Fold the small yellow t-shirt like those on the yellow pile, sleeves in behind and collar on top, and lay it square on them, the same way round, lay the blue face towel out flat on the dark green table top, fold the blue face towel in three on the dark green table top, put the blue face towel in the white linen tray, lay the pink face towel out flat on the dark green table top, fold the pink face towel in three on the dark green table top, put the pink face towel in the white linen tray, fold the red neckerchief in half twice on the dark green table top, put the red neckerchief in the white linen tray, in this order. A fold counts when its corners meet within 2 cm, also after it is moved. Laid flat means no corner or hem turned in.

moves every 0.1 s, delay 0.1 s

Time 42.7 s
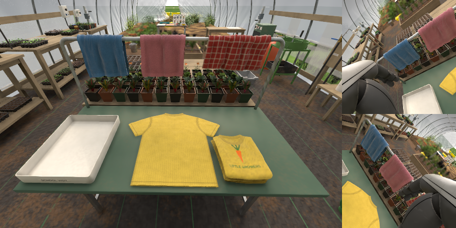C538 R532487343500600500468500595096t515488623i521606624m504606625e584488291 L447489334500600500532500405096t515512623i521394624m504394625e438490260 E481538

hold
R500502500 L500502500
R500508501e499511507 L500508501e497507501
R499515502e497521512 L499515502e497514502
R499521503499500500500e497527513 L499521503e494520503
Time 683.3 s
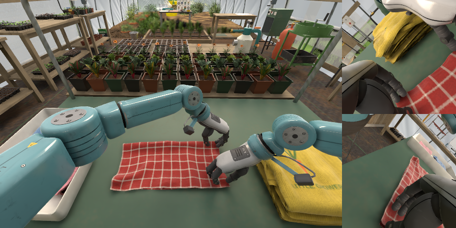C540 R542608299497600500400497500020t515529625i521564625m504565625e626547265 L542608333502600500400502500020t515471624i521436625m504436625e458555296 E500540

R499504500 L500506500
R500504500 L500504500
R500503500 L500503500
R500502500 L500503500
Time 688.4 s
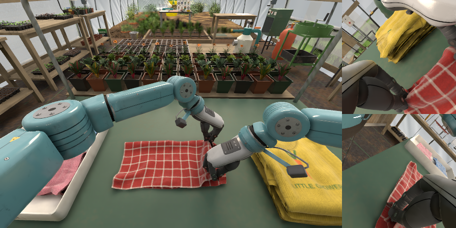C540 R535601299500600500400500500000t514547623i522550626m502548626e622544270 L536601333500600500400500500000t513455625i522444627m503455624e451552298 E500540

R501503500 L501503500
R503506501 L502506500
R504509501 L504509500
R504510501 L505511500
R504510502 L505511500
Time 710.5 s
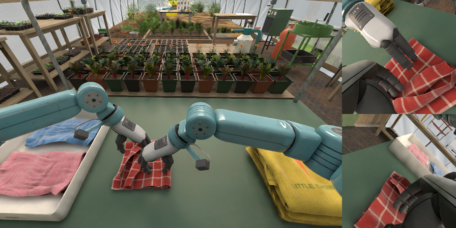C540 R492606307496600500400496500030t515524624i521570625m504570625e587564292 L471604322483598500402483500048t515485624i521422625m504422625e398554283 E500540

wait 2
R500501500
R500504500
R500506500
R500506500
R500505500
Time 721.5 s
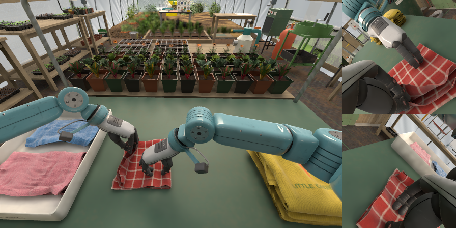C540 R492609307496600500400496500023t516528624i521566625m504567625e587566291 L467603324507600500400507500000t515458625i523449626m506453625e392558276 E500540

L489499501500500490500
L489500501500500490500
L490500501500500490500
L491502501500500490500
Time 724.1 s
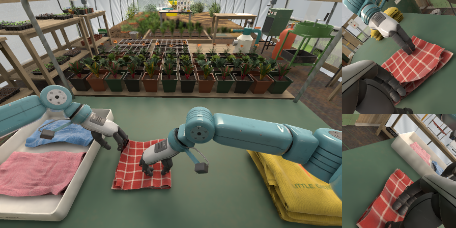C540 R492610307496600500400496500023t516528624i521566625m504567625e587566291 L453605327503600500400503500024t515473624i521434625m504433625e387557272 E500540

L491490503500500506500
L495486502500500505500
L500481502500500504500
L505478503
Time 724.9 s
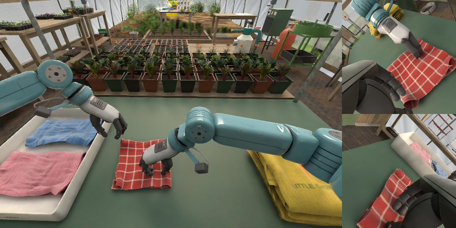C540 R492609307496600500400496500023t516528624i521566625m504567625e587566291 L454591330493600500400493500024t515473624i521434625m504433625e391550277 E500540

hold
hold
R500494500t500502500i500498500m500499500
R499487499500500499500t501512497i500492498m500496499
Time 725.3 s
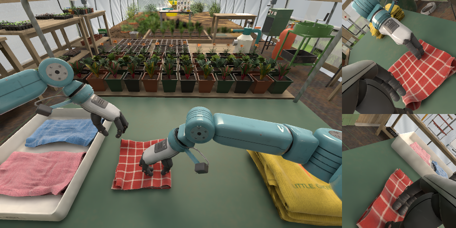C540 R492609306496600500400496500023t516528624i521566625m504567625e587566291 L454591330493600500400493500024t515473624i521434625m504433625e391549278 E500540

R494481498500500497500t502523492i500485495m500492497
R488479498500500495500t503528488i500482493m500490496
R483482498500500494500t499493502i501504502m500501501
R487490498t499489504i500506502
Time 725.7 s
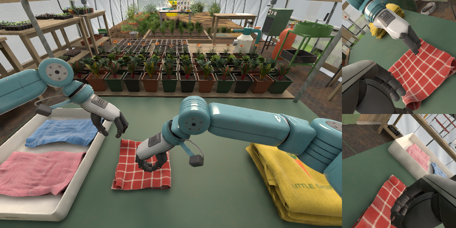C540 R489601306502600500400502500000t517546619i521555622m504558622e584561294 L454591330493600500400493500024t515473624i521434625m504433625e391549278 E500540

Rt500499501i499498500m500501501
Rt499494502i500502501m500500501
R500500500t500500501i500500501
R496499499t500497501i500503501m500502501
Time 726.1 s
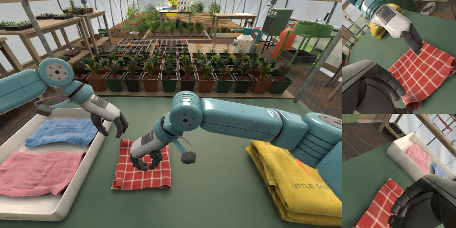C540 R487600305504600500400504500007t516538623i521558624m504561624e579559295 L454591330493600500400493500024t515473624i521434625m504433625e391549278 E500540

R490499498t500497500i500502500
R484498497t500494501i500503500
R479497495500500501500
R476497495i500502501
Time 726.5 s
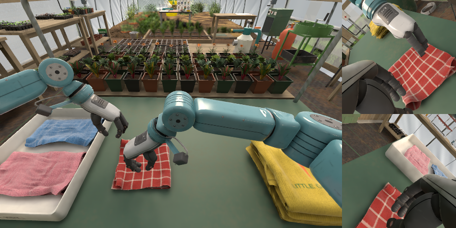C540 R482599304504600500400504500014t515533624i521562625m504563625e576558296 L454591330493600500400493500024t515473624i521434625m504433625e391549278 E500540

R475497495500500502500
R475498494
R476499494500500502500
R476500494
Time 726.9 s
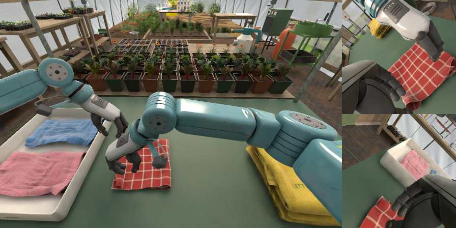C540 R471598302502600500400501500017t515531624i521563626m504563625e566558297 L454591330493600500400493500024t515473624i521434625m504433625e391549278 E500540

R476501493
R476503492
R477505492501500501500e480495499
R482510493e486491500
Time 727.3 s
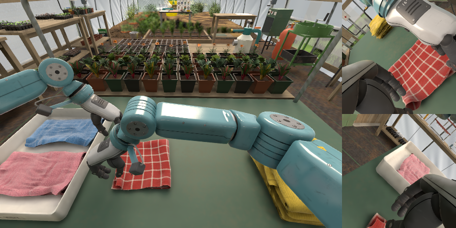C540 R461599299501600499400501500017t515531624i521563626m504563625e557559297 L454591330493600500400493500024t515473624i521434625m504433625e391549278 E500540

R489515495e492496500
R495516497
R499512499
R500509499
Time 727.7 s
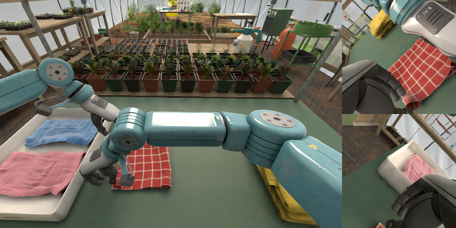C540 R456605297500600500400500500017t515531624i521563626m504563625e552557296 L454591330493600500400493500024t515473624i521434625m504433625e391549278 E500540

R501507500
R504505501
R507503500
R508501500
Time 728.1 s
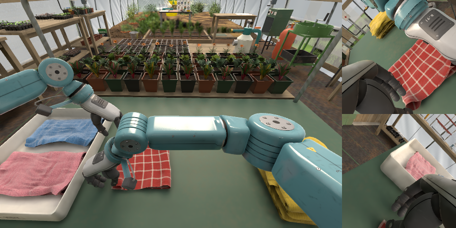C540 R458607297500600500400500500017t515531624i521563626m504563625e553559296 L454591330493600500400493500024t515473624i521434625m504433625e391549278 E500540

R508500501
R507500502
R505500502
R503500504
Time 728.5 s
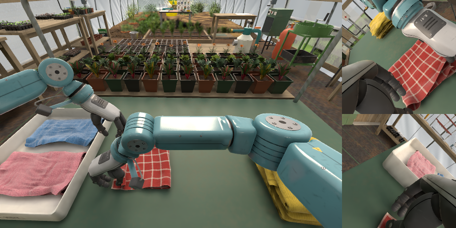C540 R461607297500600500400500500017t515531624i521563626m504563625e556560296 L454591330493600500400493500024t515473624i521434625m504433625e391549278 E500540

R501500506
R500500507
R500500507
R500500506
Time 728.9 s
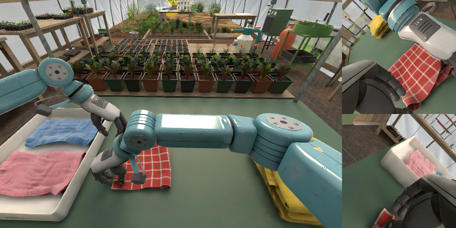C540 R461607300500600500400500500017t515531624i521563626m504563625e557560297 L454591330493600500400493500024t515473624i521434625m504433625e391549278 E500540

R499501504
hold
hold
hold
R501502501
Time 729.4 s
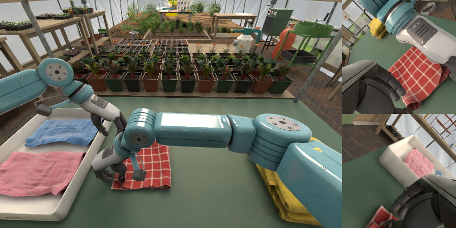C540 R461608301500600500400500500017t515531624i521563626m504563625e557560296 L454591330493600500400493500024t515473624i521434625m504433625e391549278 E500540

R501503502
R501503502
R500501500
hold
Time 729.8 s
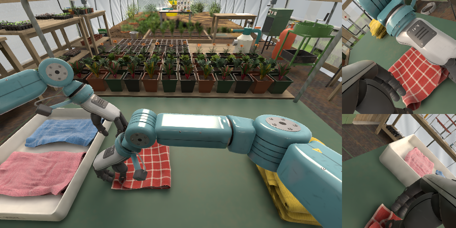C540 R461609302500600500400500500017t515531624i521563626m504563625e557560296 L454591330493600500400493500024t515473624i521434625m504433625e391549278 E500540

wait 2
R501500500499500499500t500505500i500494500m500496500
R502500501
R502500501500500500500i500494499m500496500
R503500500t500504500i500494499m500495500
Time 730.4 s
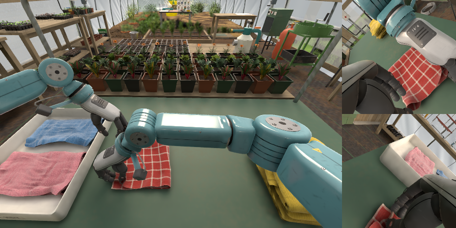C540 R462609302501600499400501500010t516534624i521559626m504560625e557560296 L454591330493600500400493500024t515473624i521434625m504433625e391549278 E500540

R504500500t500504500i500495500
R504500500m500495500
R503500500t499504500i500496500m500495500
R503500500t499504500i500495499m500495500
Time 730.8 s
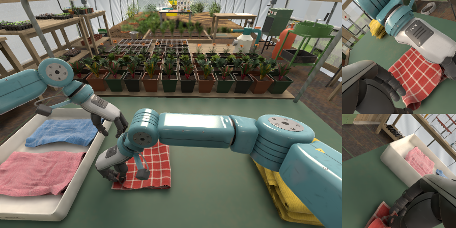C540 R463609302500600500400500500001t516538624i521553626m504555625e558561296 L454591330493600500400493500024t515473624i521434625m504433625e391549278 E500540

R503499500t500504500i500494499m500495500
Rt500506500m500495500
Rt500507500m500495500
Rt501509497i499494498m500497498
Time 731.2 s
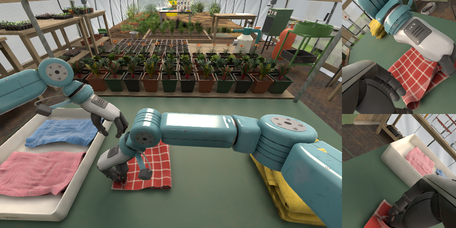C540 R464608302500600500400500500000t515539626i521551626m504550626e559560297 L454591330493600500400493500024t515473624i521434625m504433625e391549278 E500540

Rt502523491i498485494m500493496
Rt504536484i497477489m501487493
Rt505539482i497476488m501487493
hold
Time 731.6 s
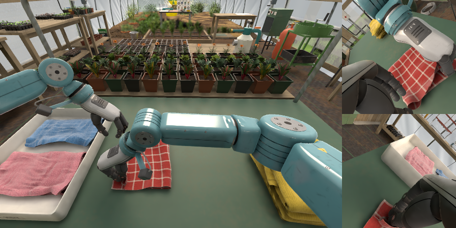C540 R464608302500600500400500500000t514541625i520549625m504548626e559560297 L454591330493600500400493500024t515473624i521434625m504433625e391549278 E500540

hold
hold
hold
Rm500486492
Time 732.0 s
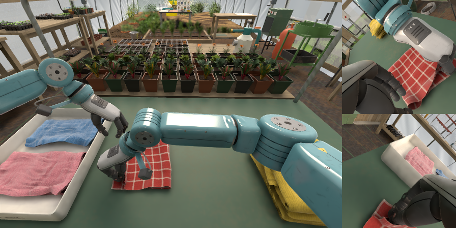C540 R464608302500600500400500500000t514543625i522548625m506549627e559560297 L454591330493600500400493500024t515473624i521434625m504433625e391549278 E500540

hold
hold
hold
hold
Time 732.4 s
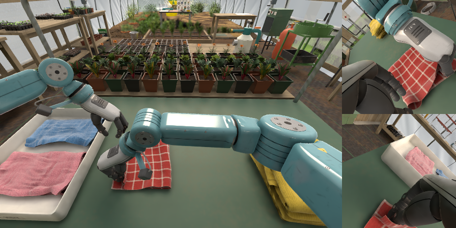C540 R464608302500600500400500500000t513544625i522547624m502549626e559560297 L454591330493600500400493500024t515473624i521434625m504433625e391549278 E500540

R500498499500500497500
R499497498500500493500
R496496497500500489500
R495496496500500486500
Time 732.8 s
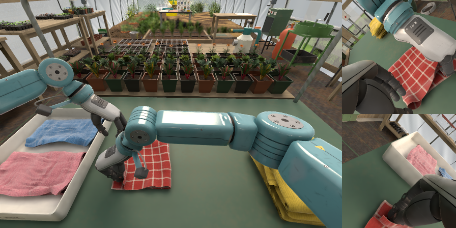C540 R464608301507600500400507500000t512544625i522547624m502549626e557559297 L454591330493600500400493500024t515473624i521434625m504433625e391549278 E500540

R495497494500500485500
R496498494501500484500
R496499494501500484500t507535483
R496500493500500484500
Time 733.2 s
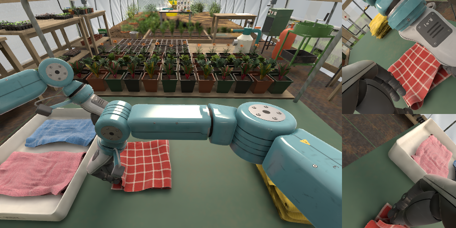C540 R463606299530596500404530500000t512544625i522547624m502549626e545552296 L454591330493600500400493500024t515473624i521434625m504433625e391549278 E500540

R496501493500500485500
R496502494500500487500e472490489
R497502496500500490500
R499502497500500493500
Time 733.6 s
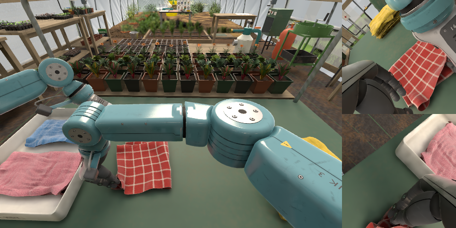C540 R462607296549587500413549500000t512544625i522547624m502549626e532548292 L454591330493600500400493500024t515473624i521434625m504433625e391549278 E500540

R499501499500500496500
hold
R500500500
hold
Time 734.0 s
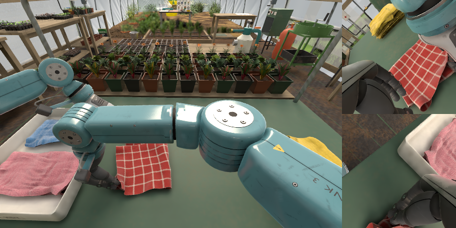C540 R462607296553585500415553500000t512544625i522547624m502549626e527547289 L454591330493600500400493500024t515473624i521434625m504433625e391549278 E500540

hold
R500500500500500502500 L499500503498496500500
R500500500500500503500 L498500507497492500500
R501500501500500504500 L498500511495488500500
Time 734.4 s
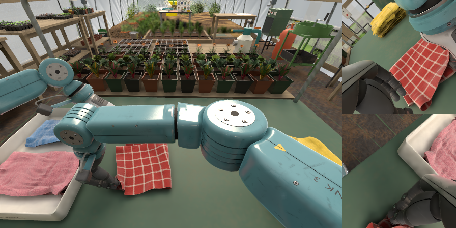C540 R462607296552586500414552500000t512544625i522547624m502549626e528547290 L454591331493600498400493496024t515473624i521434625m504433625e391549278 E500540

R501499500500500505500 L498500512494484501500
R501499500501500505500 L498500512493483501500
R501500500501500505500 L498499512493483500500
R500500500500500506500 L498500511493483500500
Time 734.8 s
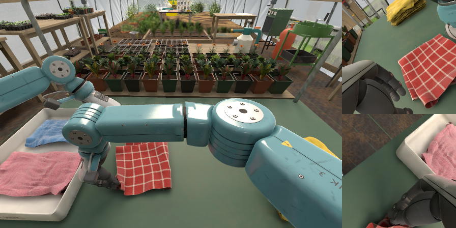C540 R462607296546589501411546500000t512544625i522547624m502549626e532548292 L453591336494599487404491475024t515473624i521434625m504433625e393549280 E500540

R500500500500500506500 L499500509493483501500
R501500500500500505500 L499500508494483503500
R501500500500500504500 L500501507495483504500
R501500500500501504500 L500501507495483504500e503493503
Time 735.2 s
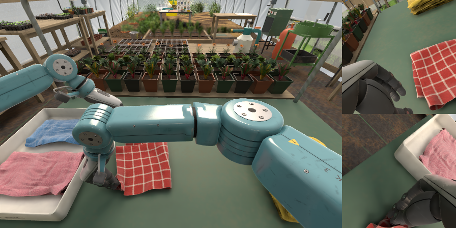C540 R462607296538592501408538500000t512544625i522546624m502549626e537549294 L453591339496597476414485452024t515473624i521434625m504433625e395548281 E500540

R501500500500500504500 L501501506495483504500e503492503
R501499500500500504500 L500502506495483504500
R500499500500500504500 L501503505495483504500
R500500500499500504500 L501502504495483504500
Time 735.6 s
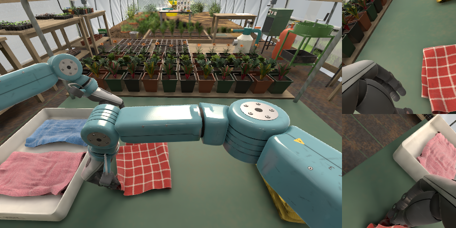C540 R462607296533594501406533500000t512544625i522546624m502549626e540550295 L453591341498595468430475433024t515473624i521434625m504433625e396545283 E500540

R501500500499500504500 L501502502496483505500
R501500500500500504500 L501503499497483506500
R500500500500500503500 L502504497498484507500
R500500500500500503500 L502505494499484508500
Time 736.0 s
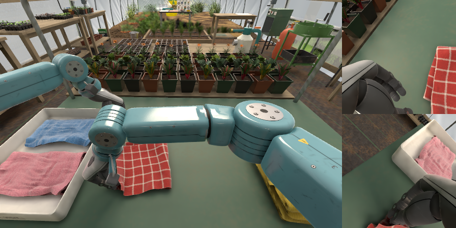C540 R462607296528596500404528500000t512544625i521546624m502549626e543551296 L454592342499592462451467420024t515473624i521434625m504433625e398544284 E500540

R501500500500500503500 L503506492499484509500
R501500500500500503500 L503507491498483509500e503493502
R500500500500500503500 L503507491498483508500e504493503
R500500500500500503500 L503507491499484507500e504495503
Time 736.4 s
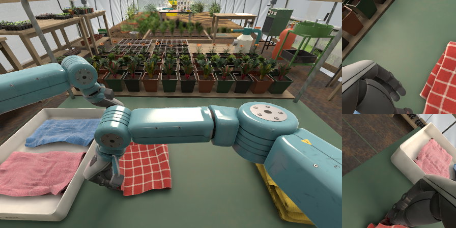C540 R462607296523597500403523500000t512544625i521546624m502549626e546552296 L455595338497591460476460411024t515473624i521434625m504433625e398541284 E500540

R501500500500500503500 L503507491499484506500
R501500500500500503500 L502508489499483504500
L502508487499482501500
R500500500500500502500 L501509487500481500500
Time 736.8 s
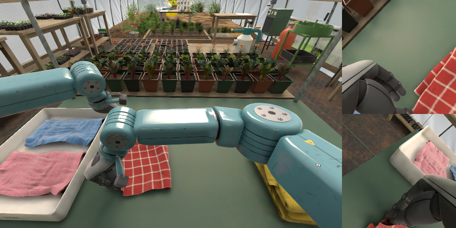C540 R462607296519598501402519500000t512544625i521546624m502549626e548553296 L456598334501591458502458409024t515473624i521434625m504433625e399540285 E500540

L501509489500482500500
R500500500500500501500 L502512492500487500500
R500500500500500501500 L501515494500492500500
L501515496
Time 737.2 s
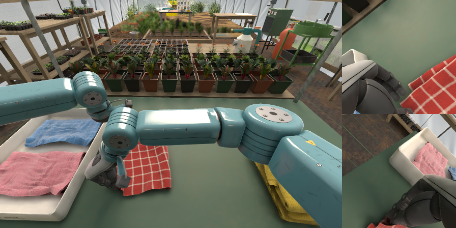C540 R462607296518598501402518500000t512544625i521546624m502549626e549554297 L457603329510591459522458412024t515473624i521434625m504433625e398542284 E500540

L501511498
L500506500
hold
L500501500
